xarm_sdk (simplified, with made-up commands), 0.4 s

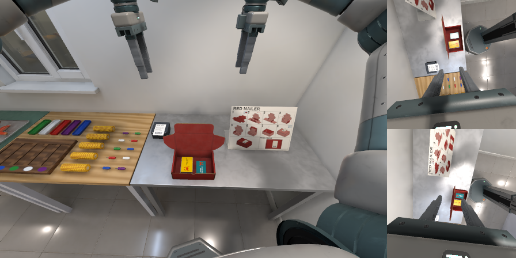R 621 -346 567, -3 1 -100, -96 27 3, 62. L 661 18 568, -5 -6 -100, -96 27 3, 50. Base. Camera 137 -23 760, 69 -18 -70, -26 -97 0
right.set_servo_cartesian([620.5, -346.1, 566.6, 178.3, 0.1, -105.8])
right.set_gripper_position(409)
left.set_servo_cartesian([660.6, 18.4, 568.0, 178.2, -4.1, -105.6])
left.set_gripper_position(330)
base.move(0.0, 0.0, 0.0)

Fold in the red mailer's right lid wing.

right.set_servo_cartesian([619.8, -345.6, 515.6, 178.4, 0.0, -105.7])
left.set_servo_cartesian([660.1, 18.9, 517.6, 178.3, -4.1, -105.6])
base.move(-0.1, 0.1, 0.0)
